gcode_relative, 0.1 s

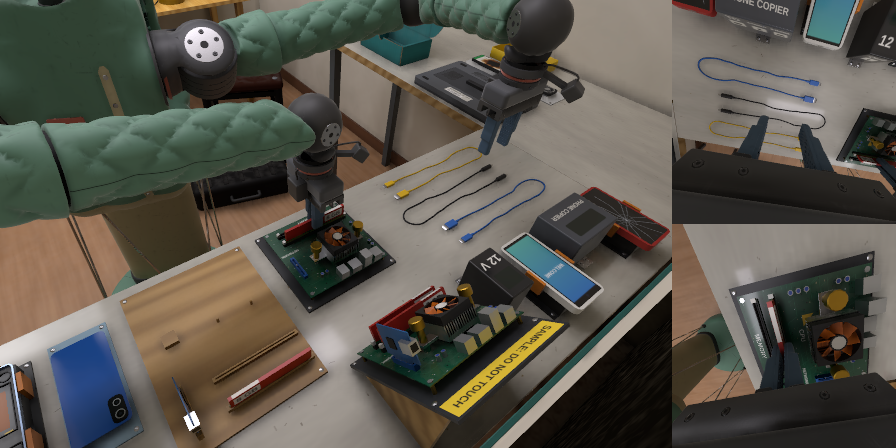R 472 352 47, 0 0 -100, 98 22 0, 4. L 519 690 170, 0 0 -100, 22 -98 0, 44. Camera 975 165 583, -64 29 -71, 39 92 3

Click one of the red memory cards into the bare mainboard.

T1 G91 G1 X1.1 Y-0.6 Z-5.3 A0.0 B0.0 C0.0 S0.0
T2 G91 G1 X-0.1 Y-0.3 Z0.3
